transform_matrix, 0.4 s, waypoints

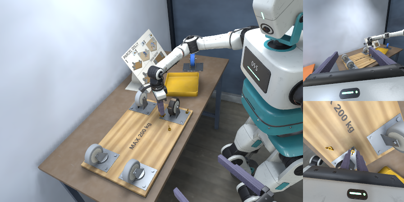R 516 -230 70, 0 0 -100, 18 -98 0, 21. L 461 406 427, 46 -89 -7, -89 -46 3, 128. Base. Camera 536 686 919, 2 -77 -64, -98 10 -15
right matrix: 0.983 0.183 0.002 0.516 0.183 -0.983 -0.001 -0.230 0.002 0.001 -1.000 0.070; gripper: 0.021
left matrix: 0.059 -0.886 0.459 0.461 -0.048 -0.462 -0.886 0.406 0.997 0.030 -0.070 0.427; gripper: 0.128
base: 0.000 0.000 0.000

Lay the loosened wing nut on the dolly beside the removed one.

right matrix: 0.999 0.046 0.002 0.513 0.046 -0.999 -0.001 -0.229 0.001 0.001 -1.000 0.054
